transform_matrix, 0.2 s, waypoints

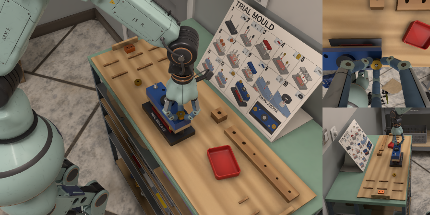R 280 -408 123, 0 0 -100, -78 -62 0, 21, tips 0 -18 146, 16 10 146, -17 10 146. Base. Camera -225 -749 848, 51 42 -75, 62 -79 -2
matrix: 0.620 -0.784 0.003 0.280 -0.784 -0.621 -0.003 -0.408 0.004 -0.001 -1.000 0.123; gripper: 0.021; thumb: 0.000 -0.018 0.146; index: 0.016 0.010 0.146; middle: -0.017 0.010 0.146
base: 0.000 0.000 0.000

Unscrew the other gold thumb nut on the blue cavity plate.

matrix: 0.926 -0.377 0.004 0.280 -0.377 -0.926 -0.001 -0.408 0.004 -0.001 -1.000 0.124; gripper: 0.006; thumb: 0.000 -0.006 0.140; index: 0.002 0.001 0.138; middle: -0.003 0.001 0.138
